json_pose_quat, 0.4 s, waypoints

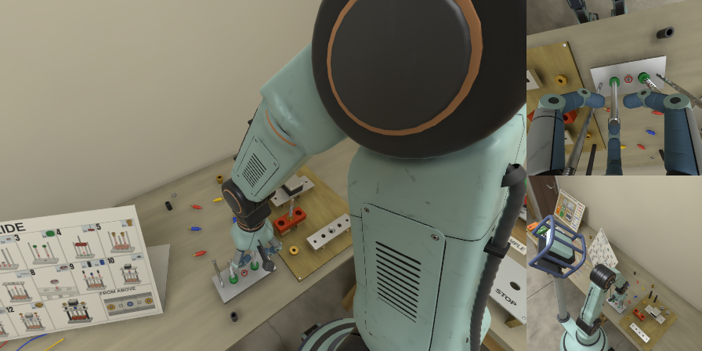R 285 35 97, -1 -1 -100, 64 77 -1, 29, tips 0 -23 132, 19 11 132, -19 11 132. Base. Camera 39 167 696, 56 -37 -74, -55 -84 0
{"arm": {"position": [0.285, 0.035, 0.097], "rotation": [0.002, -0.340, -0.940, 0.003], "gripper": 0.029, "thumb": [0.000, -0.023, 0.132], "index": [0.019, 0.011, 0.132], "middle": [-0.019, 0.011, 0.132]}, "base": [0.000, 0.000, 0.000]}

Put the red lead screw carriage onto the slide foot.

{"arm": {"position": [0.290, 0.023, 0.174], "rotation": [0.003, -0.335, -0.942, 0.002], "thumb": [0.000, -0.023, 0.133], "index": [0.020, 0.012, 0.132], "middle": [-0.020, 0.012, 0.133]}}
